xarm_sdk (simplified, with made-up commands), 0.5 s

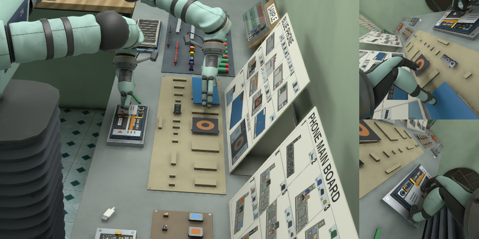R 378 60 21, 1 -1 -100, 0 -100 1, 28, tips 13 13 91, 13 68 92, 5 38 53. L 591 117 52, 0 -1 -100, 0 100 -1, 81, tips 13 9 103, 18 -87 105, 4 -89 105. Base. Camera 530 -1356 853, -1 86 -52, 100 4 5
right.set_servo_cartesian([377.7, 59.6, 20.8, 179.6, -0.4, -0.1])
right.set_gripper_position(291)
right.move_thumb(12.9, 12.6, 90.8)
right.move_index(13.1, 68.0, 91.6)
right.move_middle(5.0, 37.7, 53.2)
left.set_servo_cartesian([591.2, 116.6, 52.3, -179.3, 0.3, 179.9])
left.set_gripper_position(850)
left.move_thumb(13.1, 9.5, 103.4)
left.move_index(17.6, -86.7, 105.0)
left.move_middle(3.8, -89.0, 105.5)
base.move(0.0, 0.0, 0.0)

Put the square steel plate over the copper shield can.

right.set_servo_cartesian([377.8, 59.5, 20.7, 179.6, -0.4, -0.1])
right.set_gripper_position(358)
right.move_thumb(12.5, 6.4, 92.3)
right.move_index(13.0, 70.3, 92.7)
right.move_middle(5.0, 36.9, 61.2)
left.move_thumb(13.1, 9.8, 104.2)
left.move_index(17.3, -88.8, 104.6)
left.move_middle(3.8, -88.7, 105.5)
